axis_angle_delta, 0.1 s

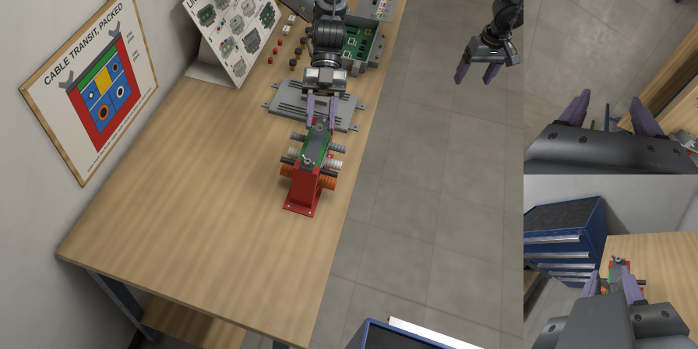R 441 -374 218, 66 -60 -46, -68 -74 0, 38. L 489 151 121, 0 0 -100, -58 -81 0, 70. Base. Camera 872 -834 894, -47 33 -81, 57 82 0

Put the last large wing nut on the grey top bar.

right position: -2.2 2.6 -0.6; rotation: -0.55 -0.71 0.44 20.1; gripper: 3.2
left position: 0.1 0.0 0.0; rotation: -0.09 -0.99 0.07 0.1
base: 0.0 0.0 0.0
